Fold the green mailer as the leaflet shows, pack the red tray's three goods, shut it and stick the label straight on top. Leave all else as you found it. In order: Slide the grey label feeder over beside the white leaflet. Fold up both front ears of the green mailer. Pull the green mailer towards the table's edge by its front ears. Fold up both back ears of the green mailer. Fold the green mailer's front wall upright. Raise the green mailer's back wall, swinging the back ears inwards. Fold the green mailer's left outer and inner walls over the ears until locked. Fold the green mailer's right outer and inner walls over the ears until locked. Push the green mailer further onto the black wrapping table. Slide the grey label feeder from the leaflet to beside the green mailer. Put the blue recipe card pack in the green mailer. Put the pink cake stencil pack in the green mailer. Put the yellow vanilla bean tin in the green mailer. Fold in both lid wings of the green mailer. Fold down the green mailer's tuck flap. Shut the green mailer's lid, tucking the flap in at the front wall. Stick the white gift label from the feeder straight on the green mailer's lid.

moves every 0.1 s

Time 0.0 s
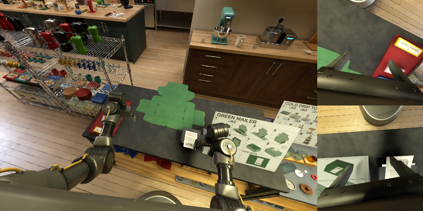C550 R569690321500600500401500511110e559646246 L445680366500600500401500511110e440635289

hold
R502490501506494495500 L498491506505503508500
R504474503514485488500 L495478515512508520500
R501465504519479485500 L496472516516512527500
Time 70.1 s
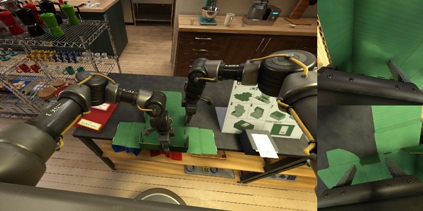C550 R541649354500600499489499401084e585554321 L514664323523597500510497599108e442577334

R501526504
R500518501
R500508496
R499501491
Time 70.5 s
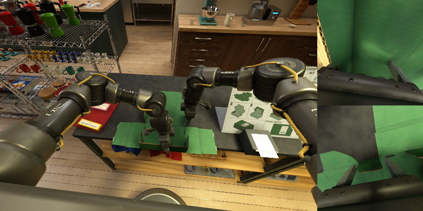C550 R541655353500600500489500401084e584559321 L514664323523597500510497599108e442577334

R499493490
R499488490
R499487487
R499487485499500500500
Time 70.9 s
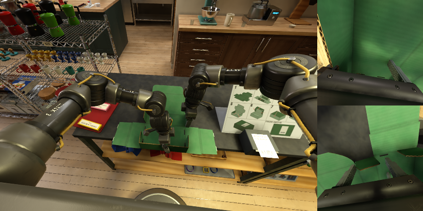C550 R540649348500600501489501401085e588556320 L514664323523597500510497599108e442577334

R498489482
R498492480
R498497478e505495499
R499499478
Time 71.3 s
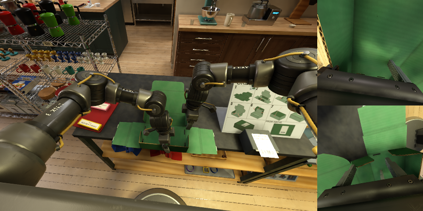C550 R539643341500600503489503401085e591551320 L514663323523597500510497599108e442576334

R498501478
R498504478e501497500
R498506478e497494500
R499508478e499498500 Le500503499
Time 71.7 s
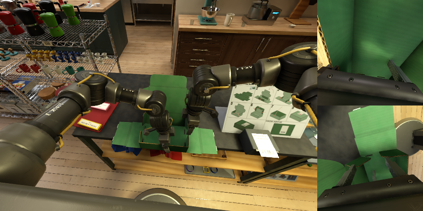C550 R538642333500600503489503401085e592547320 L514663323523597501510497599109e442576334

R499510480e499505500
R499512484e501506501
R500513488e500508501
R500513493e500509501
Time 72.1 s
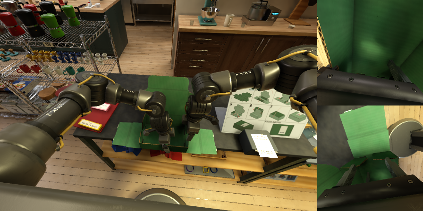C550 R538646327500600503489503401084e592550320 L514665323523597501510497599109e442578334

R501515496
R501516499
hold
R501514502495500500486
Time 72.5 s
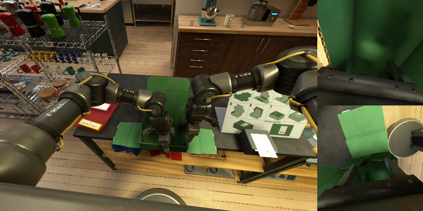C550 R537646326500600504489504401083e592551320 L514665324523597501510497599109e442577335

R501514501
R501514500
hold
hold
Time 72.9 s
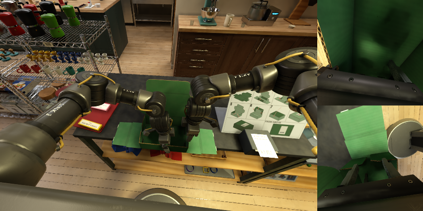C550 R537647326500600503489503401068e591551320 L514665323523597501510497599109e442577334

hold
hold
R501510501497500500491
R501510500
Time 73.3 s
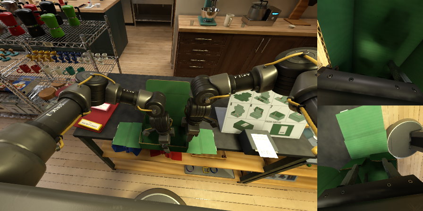C550 R537647325500600503489503401068e591551320 L514665323523597501510497599109e442577334

R501510499
hold
hold
R501509500496500501495
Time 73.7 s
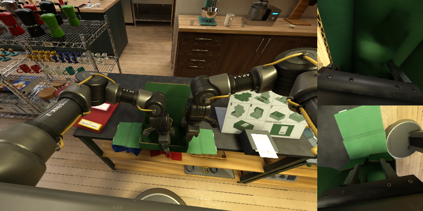C550 R537648324500600501489501401054e591552320 L514665323523597500511497599108e442577334

R501509499493500501490
R501509498492500501500
R501508499493500501500
R501508499
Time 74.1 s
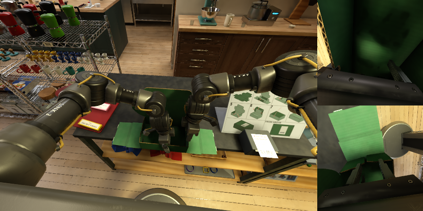C550 R537648323498600491489491401049e592553319 L514665323523597500511497599108e442577334

hold
hold
L499503501
L499494501
L498476499
